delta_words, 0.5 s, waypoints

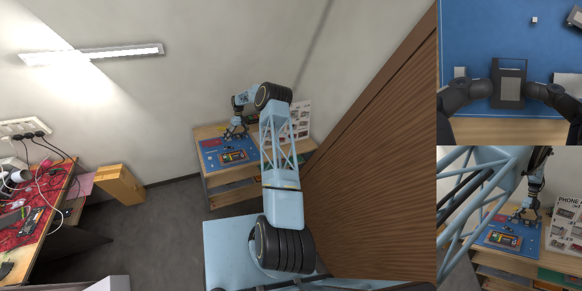R 162 828 823, 8 94 -33, -96 -1 -27, 38, tips 0 -33 158, 30 118 163, 0 29 160, -30 117 163. Camera 852, 0 75 66, 100 0 0

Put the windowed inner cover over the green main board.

R up 43 tipaway 0 close 15t500502499m500497499r500496503
